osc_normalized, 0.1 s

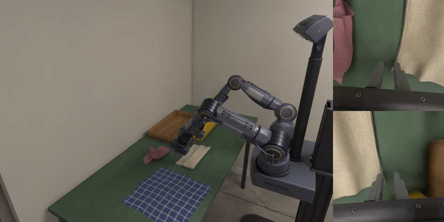R 618 -94 36, 34 -1 -94, 94 -3 34, 19. L 625 134 37, 34 -1 -94, -94 2 -34, 19. Base. Camera 7 1233 922, 48 -78 -40, -86 -51 -4

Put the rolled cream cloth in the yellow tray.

[-0.014, 0.032, 0.069, 0.001, 0.030, 0.006, 0.15, -0.025, 0.039, 0.078, -0.009, 0.030, 0.026, 0.53, 0.000, 0.000, 0.000]
